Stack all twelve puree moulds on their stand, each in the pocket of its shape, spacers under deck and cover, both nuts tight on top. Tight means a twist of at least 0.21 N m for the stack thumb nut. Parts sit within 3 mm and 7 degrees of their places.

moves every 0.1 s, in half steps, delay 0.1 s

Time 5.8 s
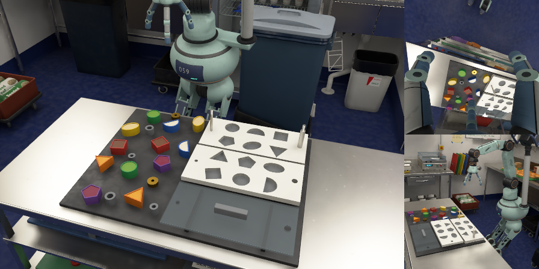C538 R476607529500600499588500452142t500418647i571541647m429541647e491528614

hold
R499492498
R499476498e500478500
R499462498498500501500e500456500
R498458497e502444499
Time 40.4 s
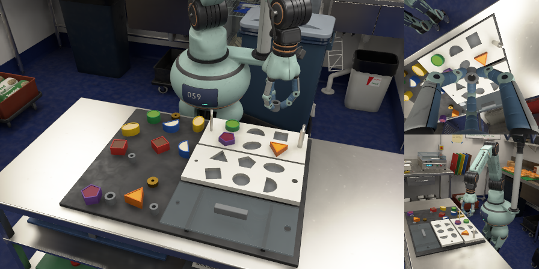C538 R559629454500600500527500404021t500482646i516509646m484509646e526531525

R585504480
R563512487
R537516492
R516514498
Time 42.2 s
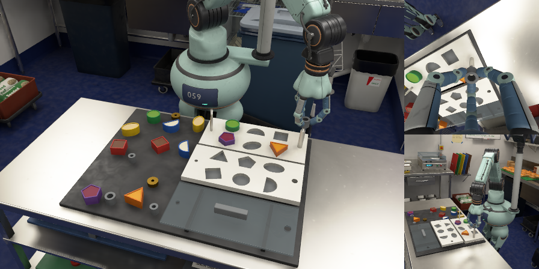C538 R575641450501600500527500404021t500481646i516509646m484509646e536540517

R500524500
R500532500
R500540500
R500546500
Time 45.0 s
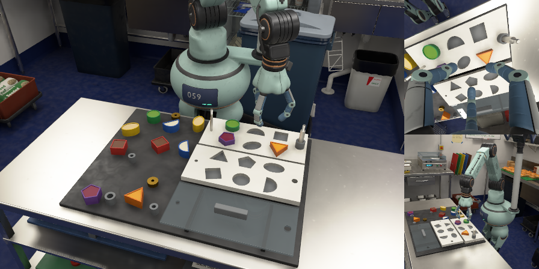C538 R541640452501600500541500409061t500461646i533519647m467519646e520532523

R368530509501492502500
R368532509498490501500
R371530506498490501500
R368530506500490503500
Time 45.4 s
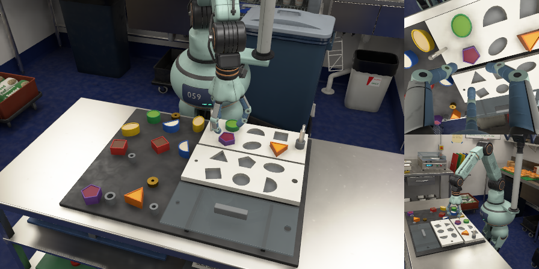C538 R512646453501600500547499412061t500461646i533519647m467519646e509531523

R368532506501492502500
R374532506501492502500
R381532506500492503500
R395532505500492503500
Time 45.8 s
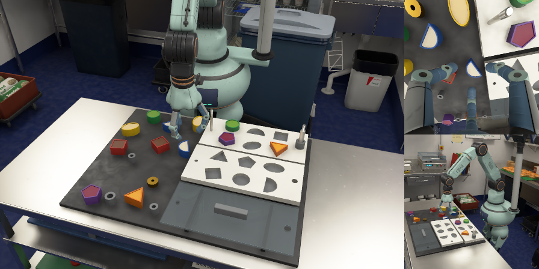C538 R484653455501600500553500415061t500461646i533519647m467519646e497534520

R421528503
R450522503
R473516501
R487510500
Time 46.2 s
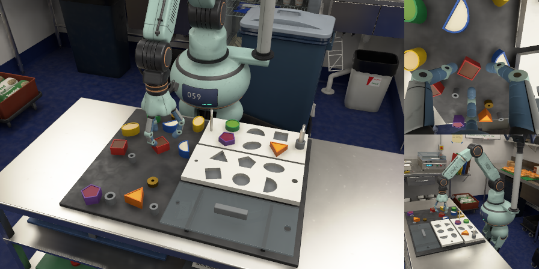C538 R471659456500600500554500416061t500461646i533519647m467519646e491537517

hold
hold
hold
R500516500500498500500
R499530498
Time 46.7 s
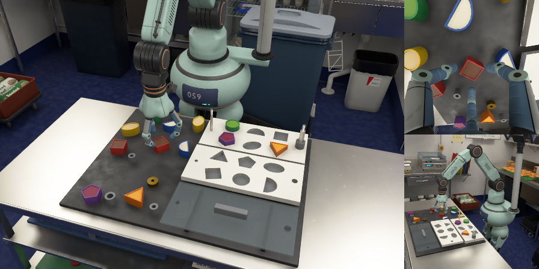C538 R471659455500600500555500416061t500461646i533519647m467519646e491538516

R499528498
R499518498
R500508500
hold
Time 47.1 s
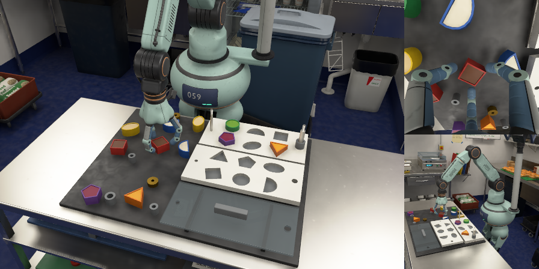C538 R471664455500600500555500417061t500461646i533519647m467519646e490540514

hold
Rt500504500i496498500m504498500
hold
Rt500504500i496497500m504498500
Rt500504500i496497500m504498500
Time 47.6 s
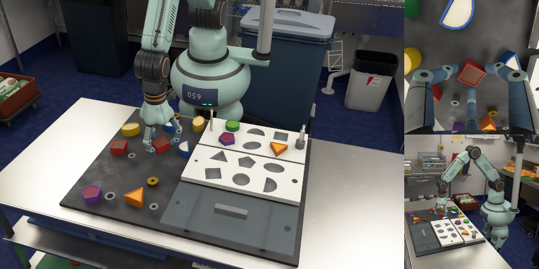C538 R471664455500600500555500417054t500465646i530518647m470517646e490540514

Rt500504500i496497500m504498500
Rt500504500i496498500m504498500
Rt500504500i495498500m504498500
Rt500504500i500501500m499500500
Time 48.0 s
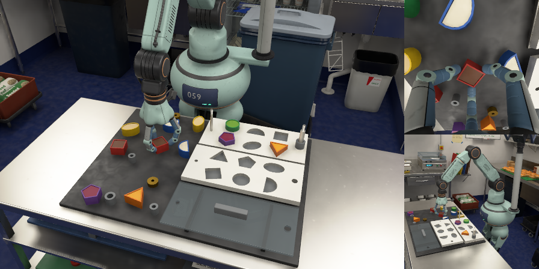C538 R471664455500600500555500417046t500470646i527515647m473515647e490540514

Rt500501500m499500500
R500502500t500503499i493497498m506497498
Rt500506498i487493496m512493496
Rt500510496i484490493m516491494
R500488500i485491494m515493495
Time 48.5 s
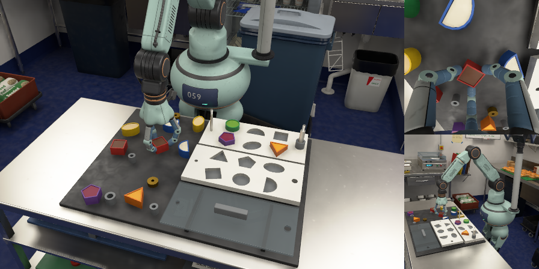C538 R471664455500600500555500417042t500471646i526514646m474514646e490540514

R503468500
R514444502499498498500i486493495
R530424502500492500500t500509497
R556420504500484500500i485494495
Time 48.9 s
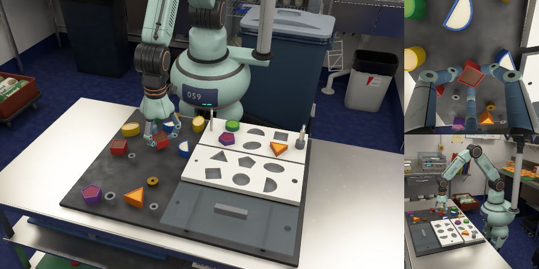C538 R473656455500600500556500417040t500473645i526513646m475513646e493535520

R589434507500478500500
R610458509500476500500
R621482510502474499500
R624502510502472499500
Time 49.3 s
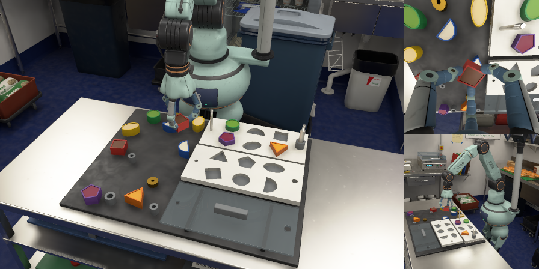C538 R496643457500600500571500429040t500473645i526513646m474513646e503529527

R629512510502472499500
R628516512502472499500t500507498i484495494m515495495
R627518511499472498500
R626518509499474498500
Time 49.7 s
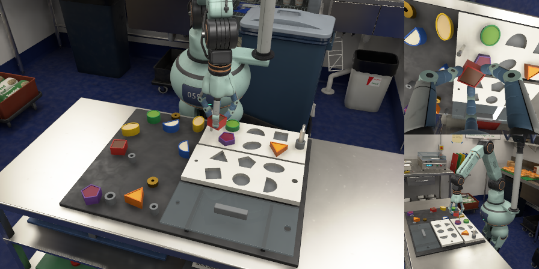C538 R524646460499600500584501446040t500473645i525513646m474514646e513529526

R629518510500474497500
R626522509500474497500
R616526509502474499500
R600530509502478499500
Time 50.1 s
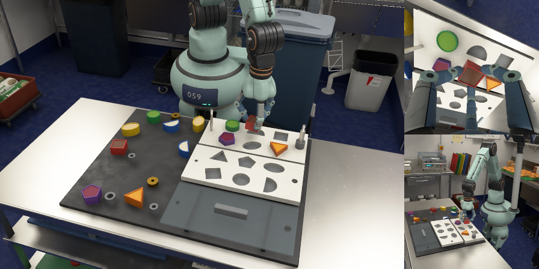C538 R548650462499600500592501461040t500474645i525513646m474514646e525533523

R578532506499486498500m516496494
R550528502499492498500
R524522502
R508514501
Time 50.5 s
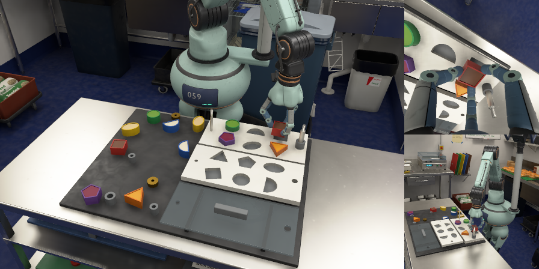C538 R563656463499600500596501470040t500474645i525513646m475514646e532537520

R503506500
hold
hold
hold
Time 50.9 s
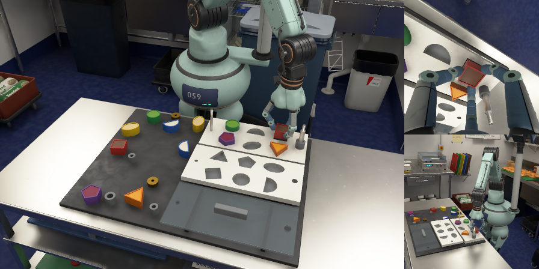C538 R564658463500600500595500470040t500474645i525513646m475514646e533537519

hold
R497502500499498496500
R498504501497498492500t500506498i484496494
R498506501
R500506500
